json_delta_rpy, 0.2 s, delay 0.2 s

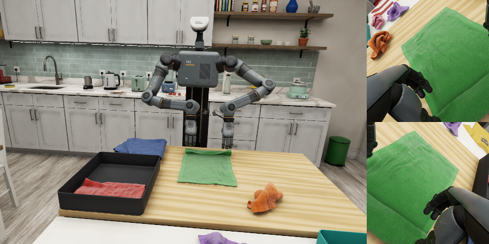R 406 -6 878, -33 -1 -94, 94 1 -33, 49, tips 16 14 124, 26 79 125, 6 79 125, -15 79 121. L 411 190 879, -32 1 -95, -95 -1 32, 47, tips 17 -15 124, 26 -78 125, 6 -79 125, -15 -79 121. Base. Camera 1736 33 1388, -96 -7 -28, -8 100 3

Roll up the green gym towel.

{"right": {"position": {"x": -8.3, "y": 1.0, "z": -10.6}, "rotation": {"roll": -0.2, "pitch": -4.1, "yaw": 0.0}, "grip": 0.63, "thumb": {"thumb_x": -0.6, "thumb_y": -2.9, "thumb_z": 0.0}, "index": {"index_x": 0.3, "index_y": 2.1, "index_z": 0.0}, "middle": {"middle_x": 0.0, "middle_y": 3.1, "middle_z": 0.0}, "ring": {"ring_x": -0.3, "ring_y": 1.7, "ring_z": 0.0}}, "left": {"position": {"x": -8.2, "y": -1.7, "z": -11.1}, "rotation": {"roll": 0.1, "pitch": -3.9, "yaw": 0.0}, "grip": 0.60, "thumb": {"thumb_x": 0.0, "thumb_y": 3.0, "thumb_z": 0.0}, "index": {"index_x": 0.2, "index_y": -2.2, "index_z": 0.0}, "middle": {"middle_x": 0.0, "middle_y": -2.7, "middle_z": 0.0}, "ring": {"ring_x": -0.2, "ring_y": -2.2, "ring_z": 0.0}}}
